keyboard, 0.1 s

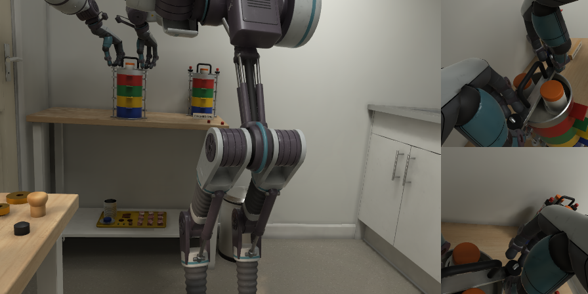R -357 -17 1752, -5 100 8, 44 -5 89, 26, tips 20 35 153, 35 82 154, 8 81 154. L -502 -17 1723, 10 100 0, -43 5 -90, 27, tips 21 -35 152, 34 -82 154, 9 -84 154. Base. Camera 1023, 1 20 98, 100 -7 0

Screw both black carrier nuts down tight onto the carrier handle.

R> d1 q5 middle 1 1 0 L> q2 thumb 1 1 0 index 0 -1 0
